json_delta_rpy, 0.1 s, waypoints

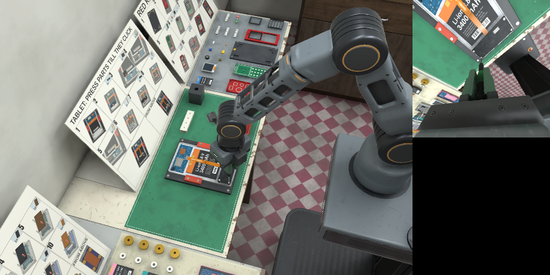R 444 86 114, 0 0 -100, -57 -82 0, 13. Base. Camera 294 742 1121, 19 -57 -80, -96 -30 -1

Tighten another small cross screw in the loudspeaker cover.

{"arm": {"position": {"x": 0.0, "y": 1.1, "z": -0.1}, "rotation": {"roll": 0.0, "pitch": 0.0, "yaw": 54.4}, "grip": 0.07}, "base": {"forward": 0.1, "left": 0.0, "turn_left": 0.0}}
